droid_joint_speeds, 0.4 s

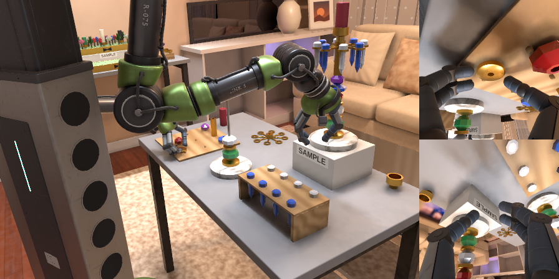R joints 49 -20 126 5 -62 -158, 338 -438 180, 31 14 -94, -42 91 0, 31, tips 0 -24 146, 12 24 147, -12 24 147. L joints -13 -14 90 8 -27 -156, 438 80 8, 12 -41 -90, 99 14 6, 42, tips 0 30 130, 12 -29 131, -12 -29 131. Torso joints 678. Base. Camera -498 -659 538, 77 51 -39, 52 -85 -7

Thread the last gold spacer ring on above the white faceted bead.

[0.00, 0.00, 0.00, 0.00, 0.00, 0.00, 0.75, 0.000, 0.000, 0.000, 0.000, 0.000, 0.000, 0.000, 0.000, 0.000, 0.00, 0.00, -0.01, 0.00, 0.00, 0.00, 0.86, 0.000, -0.031, 0.000, 0.000, 0.030, -0.002, 0.000, 0.030, -0.001, 0.000, 0.000, 0.000, 0.000]
